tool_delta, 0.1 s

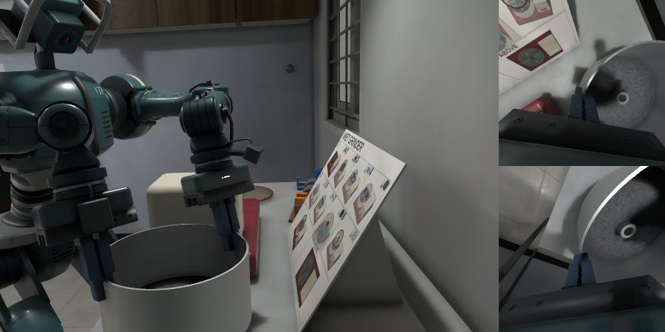R -197 244 448, 17 97 -18, 74 0 68, 3. L -41 249 591, 18 97 -19, -73 0 -68, 3. Base. Camera 379, -1 20 98, 100 5 0

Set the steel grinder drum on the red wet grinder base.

R488502447500499501497 L512498444499501501497
